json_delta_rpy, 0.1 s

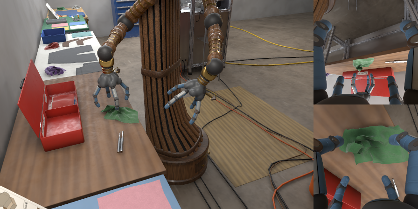R -134 -603 944, 0 0 -100, 81 -59 0, 140, tips 0 -79 179, 82 0 179, 0 80 179, -83 0 179. L 244 -494 943, -53 -20 -82, 79 -46 -40, 195, tips 0 109 179, 110 0 179, 0 -110 179, -110 0 179. Base. Camera 654 -1505 1599, -42 75 -51, 88 47 -3

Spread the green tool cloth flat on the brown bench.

{"right": {"position": {"x": -1.3, "y": -2.0, "z": 1.5}, "rotation": {"roll": 0.1, "pitch": 0.0, "yaw": -0.3}, "grip": 0.66, "thumb": {"thumb_x": 0.0, "thumb_y": 1.6, "thumb_z": 0.0}, "index": {"index_x": -1.5, "index_y": 0.0, "index_z": 0.0}, "middle": {"middle_x": 0.0, "middle_y": -1.8, "middle_z": 0.0}, "ring": {"ring_x": 1.0, "ring_y": 0.0, "ring_z": 0.0}}}
